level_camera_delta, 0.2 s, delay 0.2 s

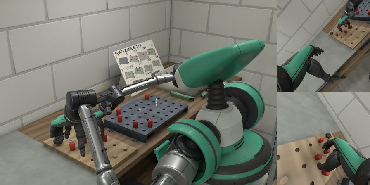R -195 722 1188, 1 100 1, -100 1 6, 55, tips 15 12 124, 23 81 125, 6 81 125, -10 40 66, -21 39 60. L -199 534 831, 0 100 1, 62 0 -78, 96, tips 15 12 123, 21 -106 124, 4 -106 125, -13 -107 122, -28 -104 102. Base. Camera 804, 0 40 92, 100 -1 0

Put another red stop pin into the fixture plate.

R500503500500500500499t500500500i500500500m500500500r500500500l500500500 L500500500 B500500500
